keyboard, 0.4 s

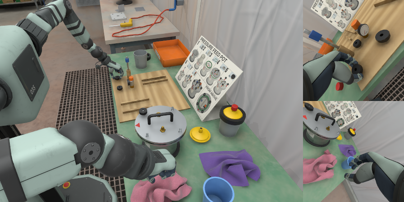R 3 459 269, 0 100 0, 84 0 55, 22, tips 13 22 105, 20 56 105, 5 56 105, -8 34 56. L -241 692 1092, -1 100 0, -99 -1 -15, 27, tips 13 -18 104, 20 -58 105, 5 -58 105, -9 -34 53. Camera 719, -2 63 77, 100 3 0

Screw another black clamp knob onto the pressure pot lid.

L> r2 x15 ring 0 0 -3
